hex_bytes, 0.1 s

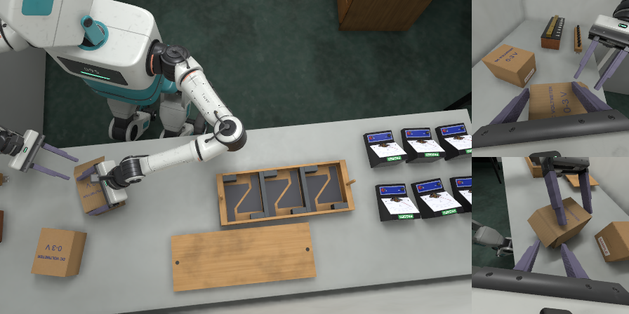R -567 1140 253, 64 73 -24, -32 -2 -95, 56. L -487 1121 157, -75 63 -19, -37 -15 92, 111. Base. Camera 1227, 0 97 25, 100 0 0

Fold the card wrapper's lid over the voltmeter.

82480E8318027EE7F590D8097F47F67F37FE7BC232800800800
